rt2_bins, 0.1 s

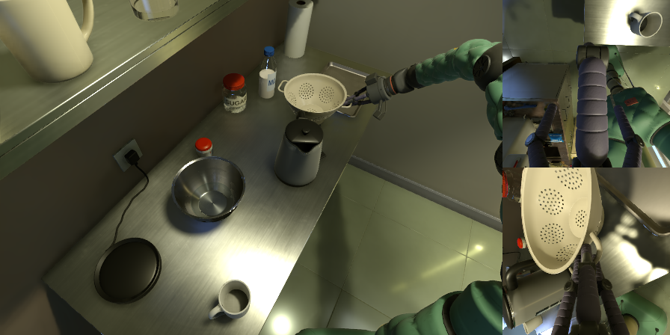R 140 -878 132, 67 -25 -70, -64 -67 -38, 12. L 568 35 395, 0 0 -100, 0 -100 0, 102. Camera 476 -74 822, 2 -58 -82, -100 -4 1

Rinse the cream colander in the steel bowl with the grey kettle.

0 128 128 124 127 125 128 254 128 128 128 128 128 128 0
